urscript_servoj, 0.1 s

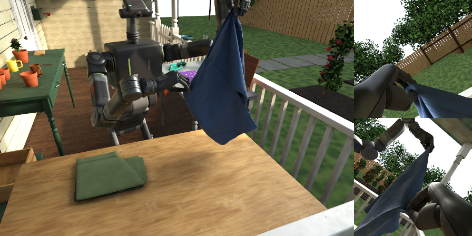R joints 56 15 -13 85 97 -74 -41, 530 -29 402, 13 76 -64, 11 63 77, 0, tips 13 46 121, 21 55 125, 3 56 125, -12 50 122, -28 52 110. L joints 103 32 -32 84 57 -89 22, 545 198 668, 54 -24 -80, -78 21 -59, 0, tips 15 -49 121, 23 -59 127, 5 -58 125, -13 -50 122, -28 -52 109. Torso joints 330. Base. Camera 1219 -529 756, -72 49 -50, 56 83 0
servoj([0.9822, 0.2535, -0.2354, 1.4775, 1.6872, -1.2915, -0.7106]) # right
rq_move(255) # right
set_thumb([0.013, 0.046, 0.121]) # right
set_index([0.021, 0.055, 0.125]) # right
set_middle([0.003, 0.056, 0.125]) # right
set_ring([-0.012, 0.050, 0.122]) # right
set_little([-0.028, 0.052, 0.110]) # right
servoj([1.8019, 0.5509, -0.5507, 1.4649, 1.0025, -1.5486, 0.3921]) # left
rq_move(255) # left
set_thumb([0.015, -0.049, 0.121]) # left
set_index([0.023, -0.059, 0.127]) # left
set_middle([0.005, -0.058, 0.125]) # left
set_ring([-0.013, -0.050, 0.122]) # left
set_little([-0.028, -0.052, 0.109]) # left
set_torso([0.330])
set_base([0.000, 0.000, 0.0000])

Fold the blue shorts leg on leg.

servoj([0.9456, 0.2362, -0.2782, 1.4992, 1.6432, -1.2211, -0.7219]) # right
set_thumb([0.020, 0.076, 0.103]) # right
set_index([0.020, 0.033, 0.115]) # right
set_middle([0.004, 0.045, 0.120]) # right
set_little([-0.027, 0.052, 0.110]) # right
servoj([1.8313, 0.5130, -0.5799, 1.4678, 0.9567, -1.5494, 0.4241]) # left
set_thumb([0.020, -0.076, 0.104]) # left
set_index([0.019, -0.033, 0.115]) # left
set_middle([0.005, -0.047, 0.120]) # left
set_little([-0.027, -0.052, 0.109]) # left
